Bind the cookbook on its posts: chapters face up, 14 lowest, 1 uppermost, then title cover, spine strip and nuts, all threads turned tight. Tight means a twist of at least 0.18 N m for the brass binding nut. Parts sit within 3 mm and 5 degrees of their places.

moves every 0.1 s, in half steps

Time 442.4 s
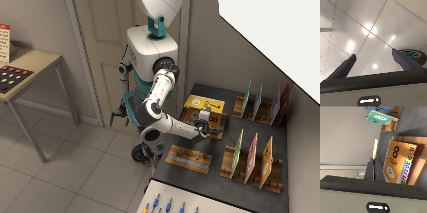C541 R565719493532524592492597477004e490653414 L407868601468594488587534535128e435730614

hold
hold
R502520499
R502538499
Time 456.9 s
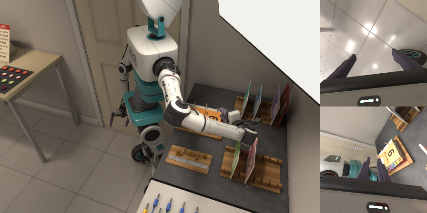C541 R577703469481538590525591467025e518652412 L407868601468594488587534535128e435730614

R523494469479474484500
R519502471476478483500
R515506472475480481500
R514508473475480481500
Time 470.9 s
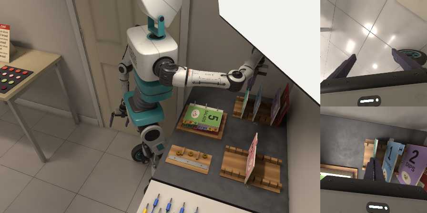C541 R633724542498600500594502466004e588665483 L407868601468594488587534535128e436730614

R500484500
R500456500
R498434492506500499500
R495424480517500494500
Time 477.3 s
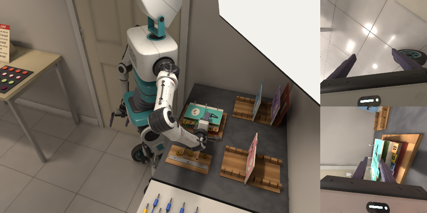C541 R566736493532524592492597477042e503660412 L407868601468594488587534535128e435730614

R496498488
R489498470
R489478463
R493440472499498498500
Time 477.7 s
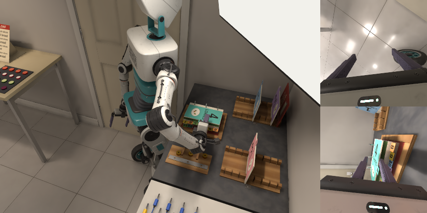C541 R564734488532524592492597477042e500657412 L407868601468594488587534535128e435730614

R507424474495492494497
R528434462491484487500e491470504
R541450448488478484494e515490499
R548462443486474480500
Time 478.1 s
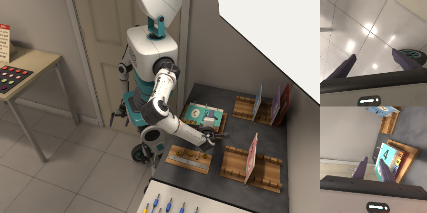C541 R569719480524529593503595470036e497650413 L407868601468594488587534535128e435730614

R548468443486474480497
R548470443486474480500
R547472441486474480497
R549472440485474478500
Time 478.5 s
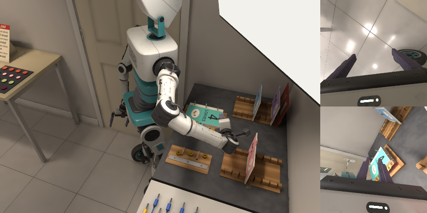C541 R578713468512536593521590463030e508651412 L407868601468594488587534535128e435730615

R548472443485476478497
R548472443484476481500
R544476445482474482500
R541480448480474481500
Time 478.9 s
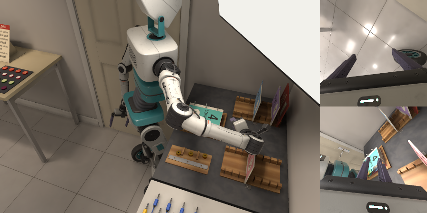C541 R589707455500546589542581458027e520654412 L407868601468594488587534535128e435730615

R537484453478476482496
R531490458477478485500
R527498464475480486500
R523502469473480486500
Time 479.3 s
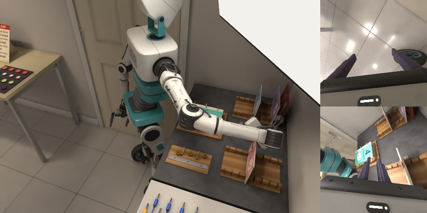C541 R597704444491563577561565454023e531657414 L407868601468594488587534535128e435730615

R518504473471480487500
R515506477470482488500
R514508478470482488500
R514508478470482488500
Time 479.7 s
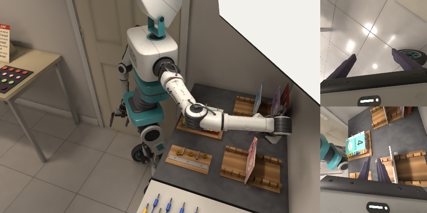C541 R600705438487580559573548451023e536658415 L407868601468594488587534535128e435730615

R514508478470482488500
R515508477470482488500
R515506477470482488500
R515506477471482490500
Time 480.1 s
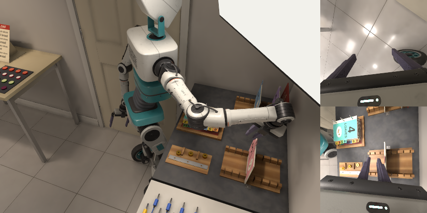C541 R604707433488592537583529453023e538659416 L407868601468594488587534535128e435730615

R515506477471484490500
R515506477471484487500
R516506474471482487500
R516510474470482488500
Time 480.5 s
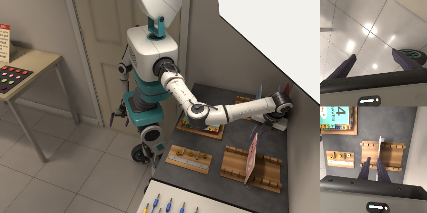C541 R607708428493599515591512460023e538659416 L407868601468594488587534535128e435730615

R514528482476486492500
R508554489484492495500
R502568495492496497500
R499564498
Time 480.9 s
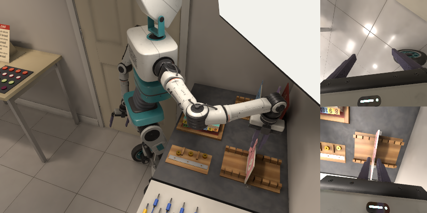C541 R609716425497600501594503466023e537658416 L407868601468594488587534535128e435730615

R498544501
R498520501
hold
hold
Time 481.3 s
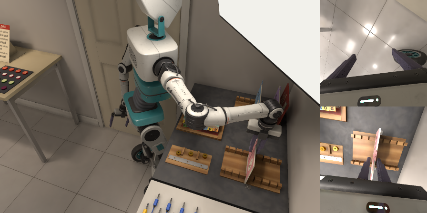C541 R609724425497600501594503466023e536658415 L407868601468594488587534535128e435730615

R502500499500500500478
hold
hold
hold
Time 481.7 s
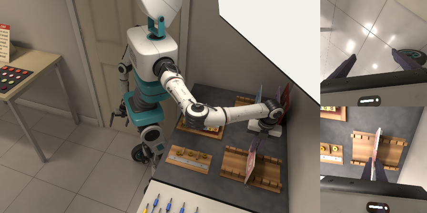C541 R609724425497600501594503466012e536658415 L407868601468594488587534535128e435730614

hold
hold
R500494500
R500468500
R504442503502500499500
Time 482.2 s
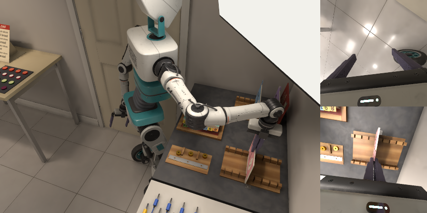C541 R609722425497600501594503466004e536658415 L407868601468594488587534535128e435730615

R510428520511500495500
R517428539522500491500
R520440550530500489500
R521454556535500489500
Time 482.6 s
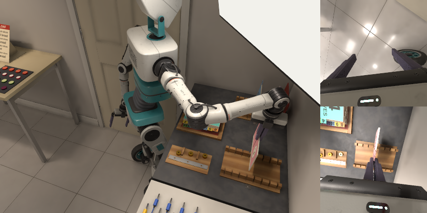C541 R612707432503599516594502467004e537658416 L407868601468594488587534535128e435730615

R522460558536500487500
R523460560536502487500
R522458558536502487500
R522458558534502488500
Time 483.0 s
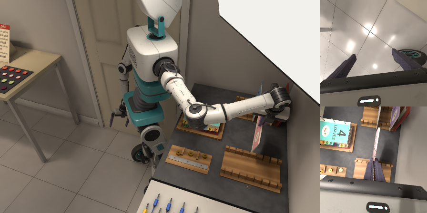C541 R617698445512590542594502467004e536658416 L407868601468594488587534535128e435730615

R521456556534500488500
R521456556536500487500
R521456556537502489500
R518456556537502489500
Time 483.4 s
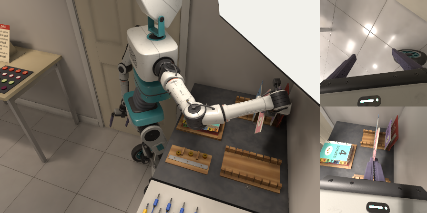C541 R622688458521574564594503467004e535658415 L407868601468594488587534535128e435730615

R509456554534506492500e485506492
R495460549532512498500 Le504500498
R476468541529518506500
R458480532527522514500e432494484
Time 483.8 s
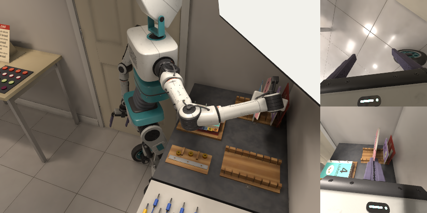C541 R621680469528556578591510460004e528657413 L407868601468594488587534535128e435729614

R451484527524522517500
R449484523522522518500
R447486524520524519500
R447486524522524518500
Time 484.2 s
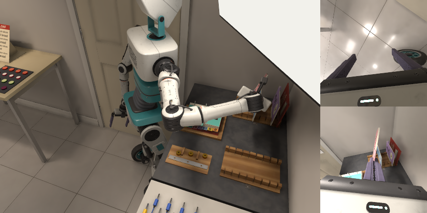C541 R610677474536547580579529447004e511656411 L407868601468594488587534535128e435730614

R449486523522522518500
R449490523520522519500
R449498523521520521500
R446508522522518522500
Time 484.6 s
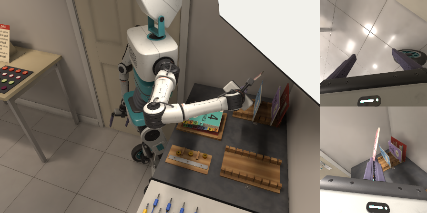C541 R599675480544540580564549441004e495653413 L407868601468594488587534535128e435730614

R446522522521516525500
R444534523520512528500
R445546525521508530500
R446556522521506530500
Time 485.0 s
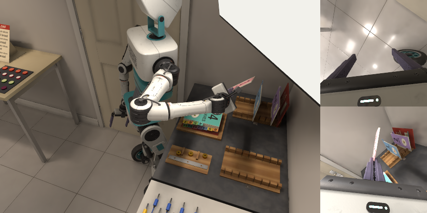C541 R586682485545535582545570445004e482652417 L407868601468594488587534535128e435730614

R448564521521504530500
R446568522519502531500e479506508
R446570522519502533500e487508506
R448572521519502533500e495504503
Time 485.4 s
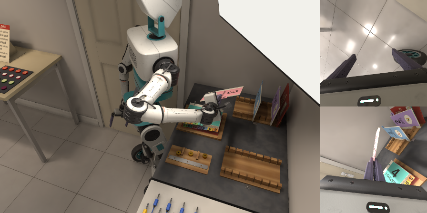C541 R575697490540532586525587457004e477654419 L407868601468594488587534535128e435730614

R448572521519502531500e500504500
R448570521519502531500e507502496
R448570521519500531500e526496489
R452572519519500529500e540490482
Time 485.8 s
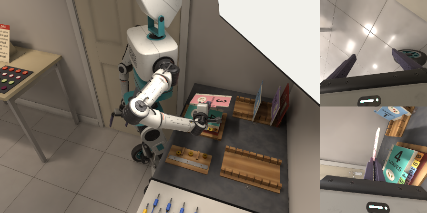C541 R563712494534526590503596471004e479654418 L407868601468594488587534535128e435730614

R466570512512502521500e545502482
R481560507506500513500
R491534504
R498512501
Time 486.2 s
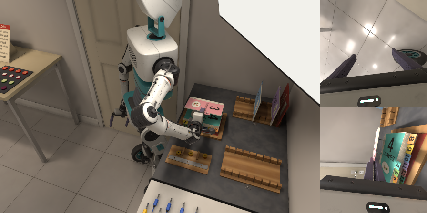C541 R558724497532523592492597478004e486657415 L407868601468594488587534535128e435730614

hold
hold
R502508499500502500500
R504518498
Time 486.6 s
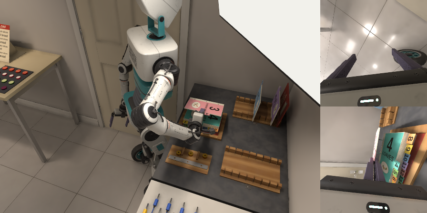C541 R558725496532524592492597477004e486657415 L407868601468594488587534535128e435730614

R502524499
R500526500
R502530499
R500532500
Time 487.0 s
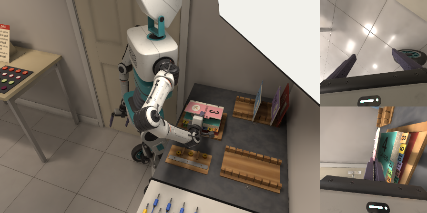C541 R559731496533524591492597478004e489661414 L407868601468594488587534535128e435730614

R500522500
hold
hold
R500500500500500500538
hold
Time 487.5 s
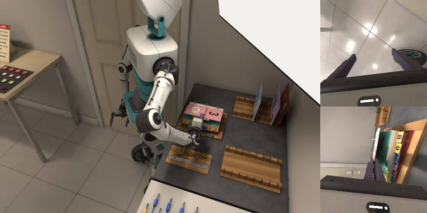C541 R559735496533524591492597478004e490663414 L407868601468594488587534535128e435730614

hold
hold
hold
hold
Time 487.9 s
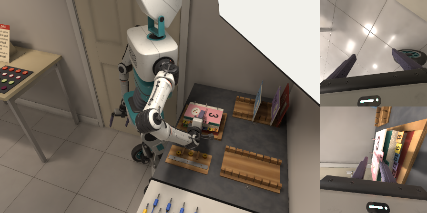C541 R559735496533524591492597478042e490663414 L407868601468594488587534535128e435730614

R499500498
R495500485
R489496470500500500490
R489474468
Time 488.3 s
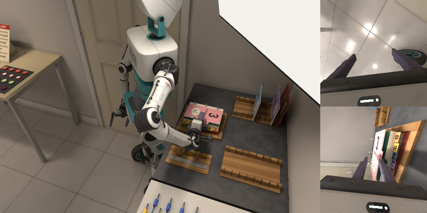C541 R558734493533524591492597478042e489662414 L407868601468594488587534535128e435730614

R490454476500500500480
R495446489
R498450496
R500470500
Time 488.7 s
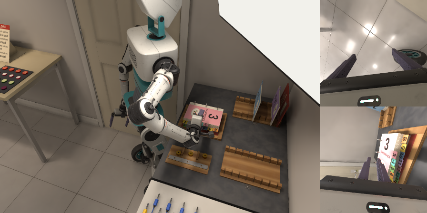C541 R556724490533524591492597477022e484653416 L407868601468594488587534535128e435730614

hold
hold
hold
B500500504
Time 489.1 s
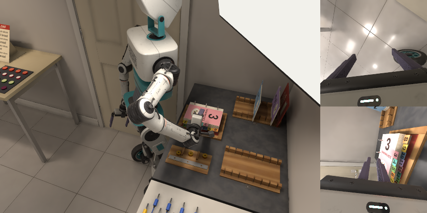C541 R556723490533524591492597477022e483653417 L407868601468594488587534535128e435730614

B500500516
B500500532
B500500546
R501500502 L499500498 B500500557
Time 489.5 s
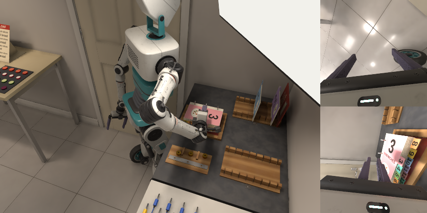C541 R562723499522524594495597477022e494653418 L401868593470594485583534544128e429730610

B500500565
B500500567
B500500565
L500500500 B500500558
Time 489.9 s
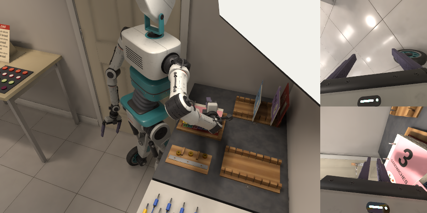C541 R568723516503524597499597476022e519653423 L392868576473594479572534560128e416730599

B500500547
B500500533
B500500517
L501500502
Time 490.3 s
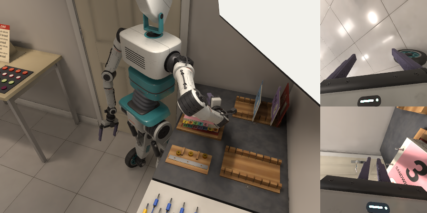C541 R570723524495524597501597476022e531653428 L389868569475594477567534566128e410730592

R501500497
hold
hold
R504498500499498498500
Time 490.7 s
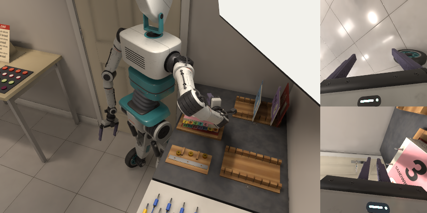C541 R570723524495524597501597476022e531653428 L389868569475594477567534566128e410730592

R523486502494492492500
R546474502488484486500
R559466502484478481500
R565462501482476478500
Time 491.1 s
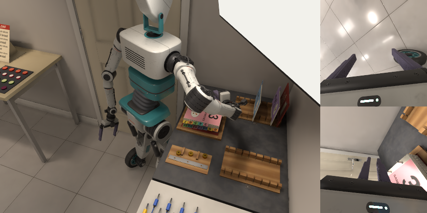C541 R581717524485535593516593468022e538649429 L389868569475594477567534566128e410730592

R567462500482476478500
R569462500482476478500
R569460500484476477500
R569460500484476477500
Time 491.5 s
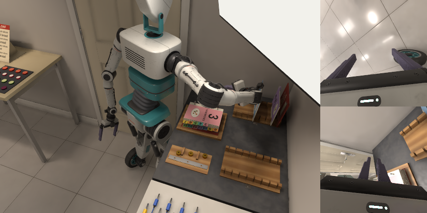C541 R596708524476550583539583461022e550646432 L389868569475594477567534566128e410730592

R569462500484476477500
R572462500482476478500
R572462500482476478500
R571462499482476478500
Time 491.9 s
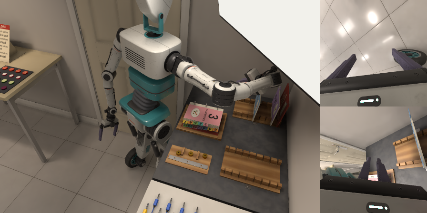C541 R611700523471565570560569460022e564649437 L389868569475594477567534566128e410730592

R573466500482476478500
R576472500480476478500
R579484501478478478500
R581492502476482478500
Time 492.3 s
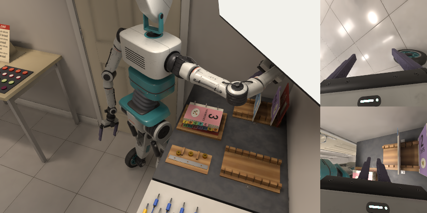C541 R628694523472580553577552462022e582658449 L389868569475594477567534566128e410730592

R583504506474484479500
R587514509472484478500e570524593
R589526508470486479500e556508591
R590532507469488477500
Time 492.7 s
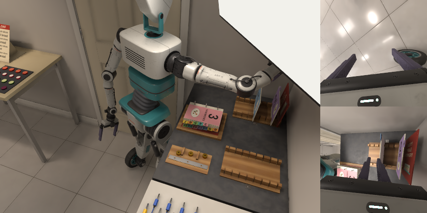C541 R647698525480592533587532462022e597663469 L389868569475594477567534566128e410730592

R591536509469488477500
R592538510467488478500
R592542510467490478500
R586546507470490479500
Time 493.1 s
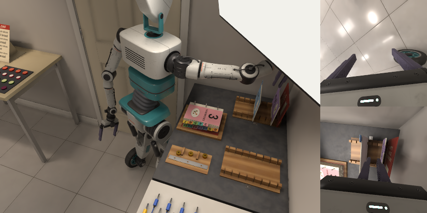C541 R664706527490599512592514464022e605661491 L389868569475594477567534566128e410730592

R562558503479492484500
R534568501488496488500
R516570497
R506560499
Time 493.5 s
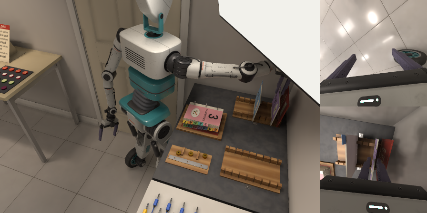C541 R672721527497600500594503466022e606664499 L389868569475594477567534566128e410730592

R503534501
R500510500
hold
hold
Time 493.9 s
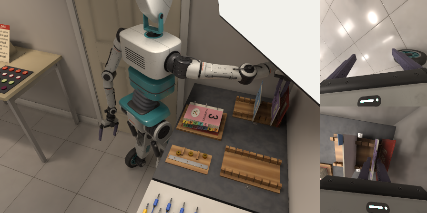C541 R672724527497600501594503466022e605666498 L389868569475594477567534566128e410730592

R502500499500500500478
hold
hold
hold
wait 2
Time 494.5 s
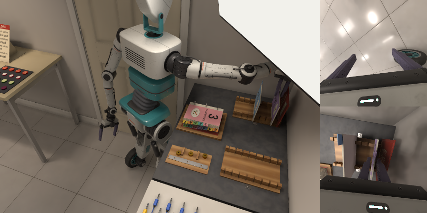C541 R673724527497600501594503466021e605666498 L389868569475594477567534566128e410730592

hold
hold
R500496500
R500470500
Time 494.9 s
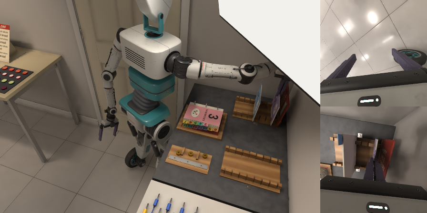C541 R673724527497600501594503466004e605666498 L389868569475594477567534566128e410730592

R501440497502500499500
R495420480509500496500
R490414461516500492500
R482416442525500492500
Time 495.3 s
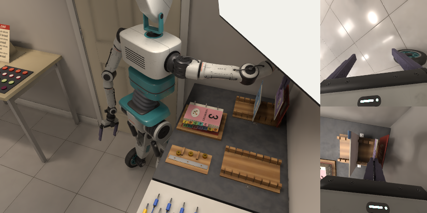C541 R671706521502600510594501466004e604661490 L389868569475594477567534566128e410730592

R477424435531500491500
R477428431531500491500
R477426431530500489500
R475426432531502491500
